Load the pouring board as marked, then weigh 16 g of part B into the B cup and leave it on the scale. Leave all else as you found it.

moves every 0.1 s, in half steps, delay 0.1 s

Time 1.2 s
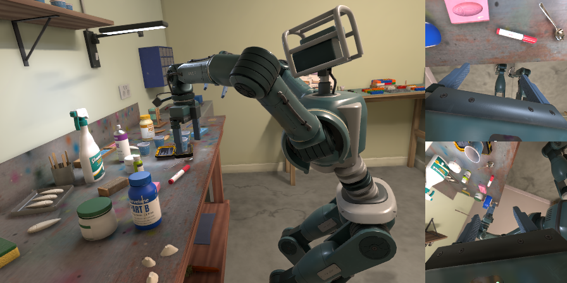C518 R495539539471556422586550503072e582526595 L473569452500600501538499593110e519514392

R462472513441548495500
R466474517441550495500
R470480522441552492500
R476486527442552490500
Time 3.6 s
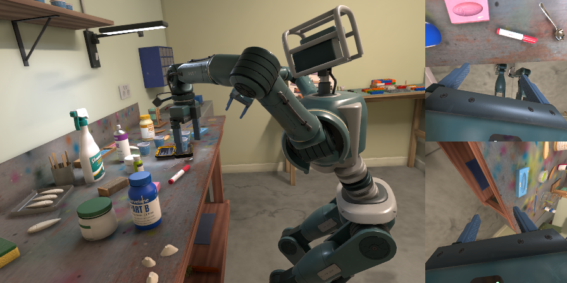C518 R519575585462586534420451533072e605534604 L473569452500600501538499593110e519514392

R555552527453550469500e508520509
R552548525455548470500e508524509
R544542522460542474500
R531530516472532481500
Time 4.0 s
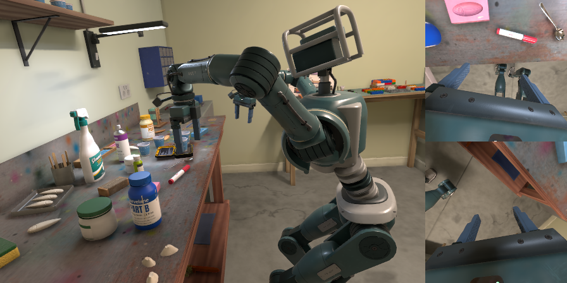C518 R531586591492599510433487573072e607539606 L473569452500600501538499593110e519514392

R518518509484518488500
hold
hold
hold
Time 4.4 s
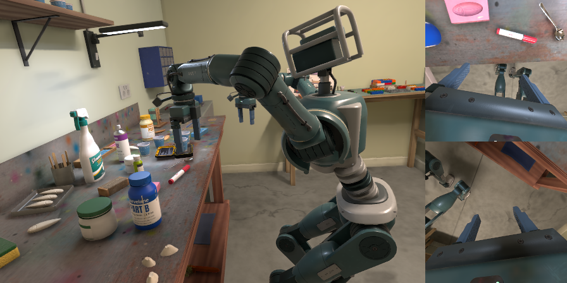C518 R535590593500600500441500581072e608542607 L473569452500600501538499593110e519514392

B500499502
B501495506
B503490512
B505485518
B506481524
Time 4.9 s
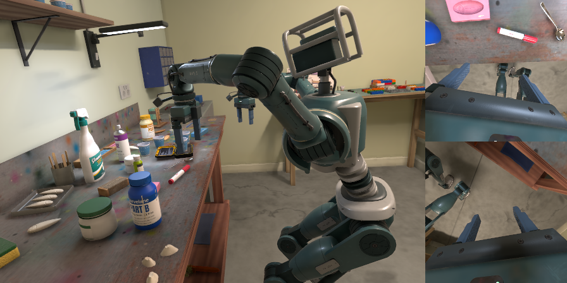C518 R533589593500600500440500580072e606542609 L474569452500600501536499593110e521514393

B508478528
B509474533
B510471537
B511468540
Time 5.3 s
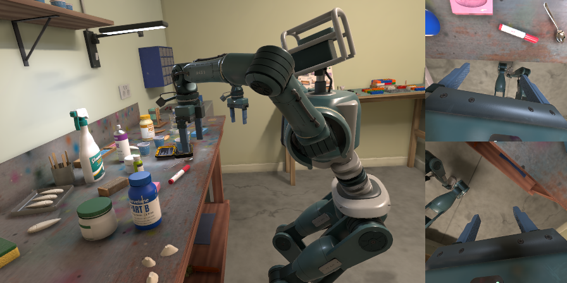C518 R525589597500600500434500575072e595542620 L476569452500600501529499596110e529514397

B511466543
B512465545
B513464546
B513463547
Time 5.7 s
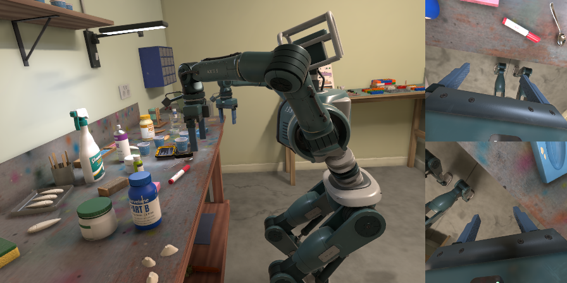C518 R509589603500600500424500565072e577542634 L482569452500600501515499599110e540514404

B512463546
B512465544
B512467542
B511469539
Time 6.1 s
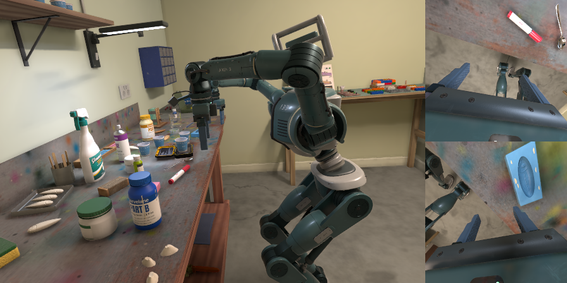C518 R492590606500600500416500554072e555542647 L487569453500600501501499600110e551514414

B509472536
B508476532
B507479527
B506482522
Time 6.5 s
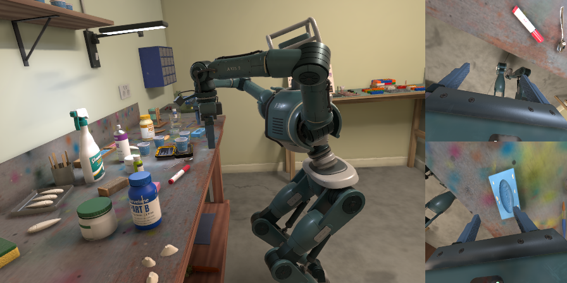C518 R479590607500600500410500544072e537542654 L490569454500600501490499600110e559514422

B504487516
B502492510
hold
hold
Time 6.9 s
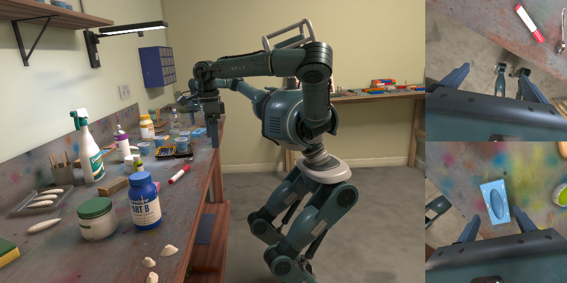C518 R473590607500600500408500539072e528542657 L492569455500600501485499599110e562514427

hold
hold
hold
R498516499500500500497
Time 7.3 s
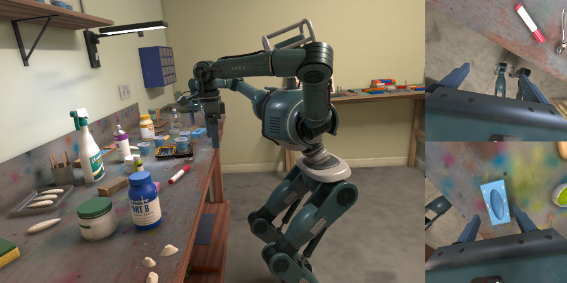C518 R473590607500600500408500539072e528542657 L492569455500600501485499599110e562514427

R494532498
R494536498500500500497
R496532499
R498528499
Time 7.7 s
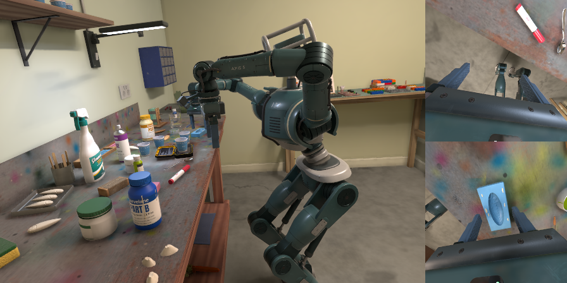C518 R472596607500600500408500539067e527544657 L492569455500600501485499599110e562514427

R500524500
R500512500
R500504500
hold
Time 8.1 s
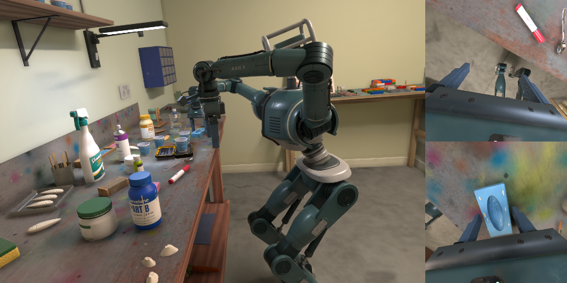C518 R472600607500600500408500539067e527545657 L492569455500600501485499599110e562514427

R500500500498500499497
hold
hold
R500500500500500500497
hold
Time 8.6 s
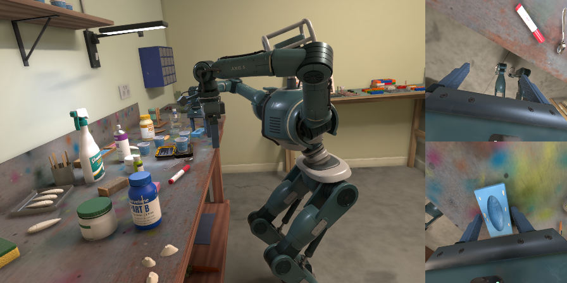C518 R472600607500600500408501539064e527545658 L492569455500600501485499599110e562514427

R500500500500500500497
hold
R500500500502500501497
hold
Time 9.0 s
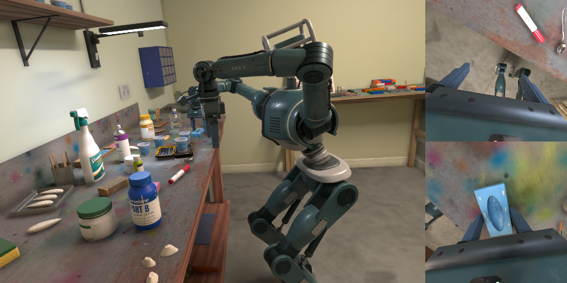C518 R472600607500600500408501539058e527545658 L492569455500600501485499599110e562514427

R500500500500500500497
hold
R500500500500500500497
hold
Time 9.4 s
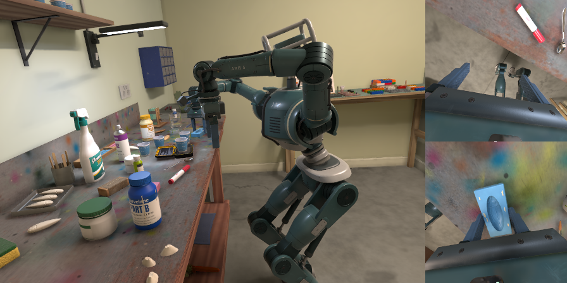C518 R472600607500600500408500539052e527545658 L492569455500600501485499599110e562514427

hold
R500500500500500500497
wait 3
R500492500e499496502 L500492500e500492500
R500478500e499482502 L500478500e500480500
R500464500e500466500 L500464500e500466500
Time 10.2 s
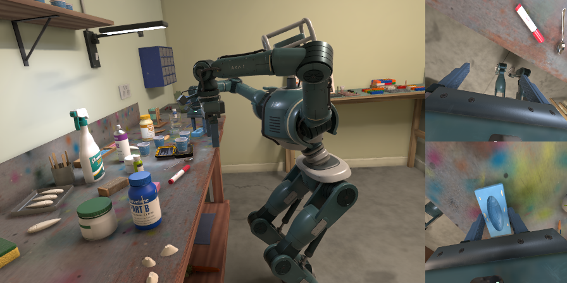C518 R472598607500600500408500539051e527545658 L492568455500600501485499599110e562513427

R500452500e500458500 L500454500e502458501
R500446500e500456500 L500448500e500454503
R500450500e500456500 L500452500e502456501
R500456500e500458500 L500458500e500458500
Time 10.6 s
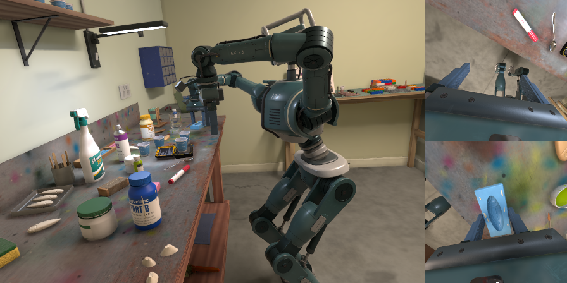C518 R472588607500600500408500539051e527537658 L492557455500600501485499599110e562504427

R500460500e500458500 L500462500e500460500
R500460500e500458500 L500460500e500460500
R500460500e500460500 L500462500e500460500
R500460500e500460500 L500462500e500460500
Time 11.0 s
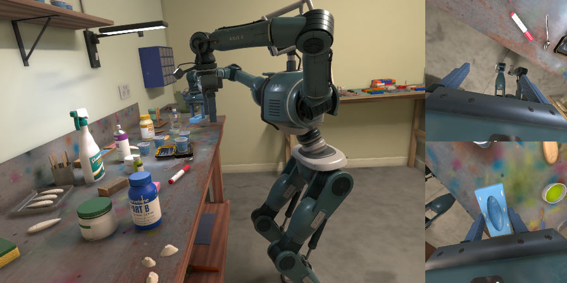C518 R472579607500600500408500539051e527527658 L492548455500600501485499599110e562495427

R500460500e500460500 L501460498e500460500
R500460500e500460500 L501460498e501460498
R500468500e500462500 L500470500e500462497
R500482500e500472500 L500484500e498472496
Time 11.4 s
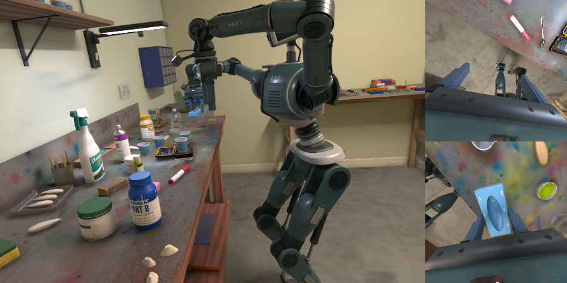C518 R472570607500600500408500539051e527519658 L492540455500600501485499599110e562486427

hold
L500500500
hold
hold
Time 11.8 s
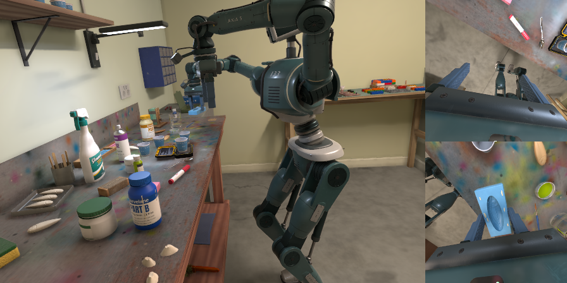C518 R472569607500600500408500539051e527515658 L492539455500600501485499599110e562483427

hold
B500500502
B500498509
B500496520
B500494531
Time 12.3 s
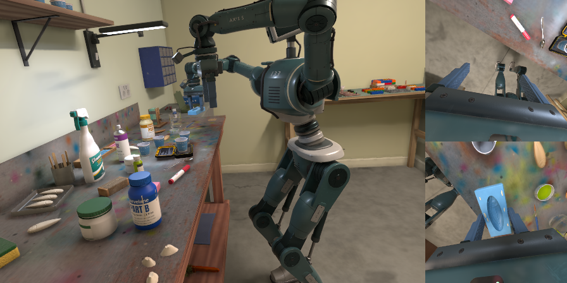C518 R470569605500600500407500537051e526515657 L493539454500600501483499599110e563483427

B501493540
B501491548
B501489557
B501488564
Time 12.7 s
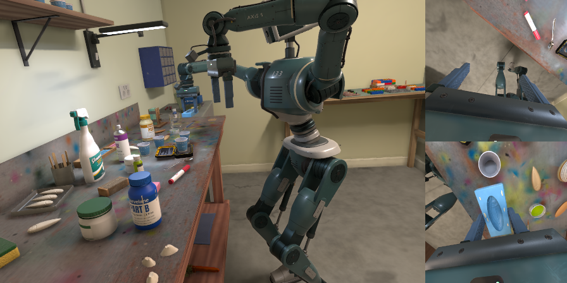C518 R462569593500600500403500525051e511515653 L504539446500600501470499596110e576483428

B502487569
B502486573
B502486577
B502486579
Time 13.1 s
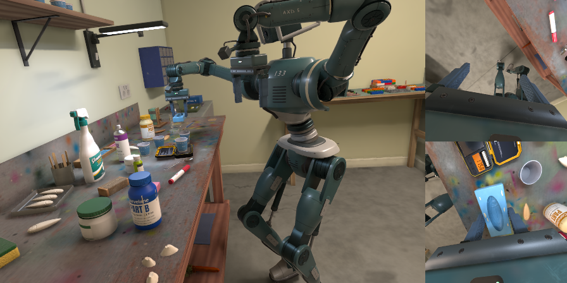C518 R451569571500600500400500504051e488515640 L524539436499600501451499587110e597483434

R501498498 B502485579
B502485578
B501486576
B501487571
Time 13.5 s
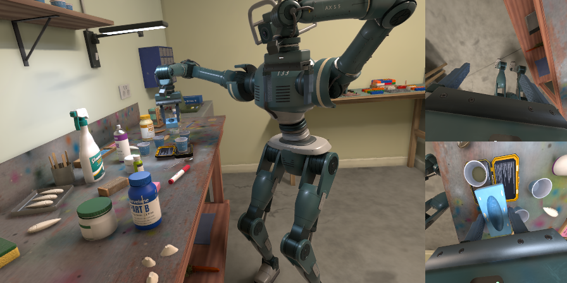C518 R445569544500600500402500480051e464515620 L548538431499600500431499573110e620483446

B501488566
B502488560
B501490552
B501492544
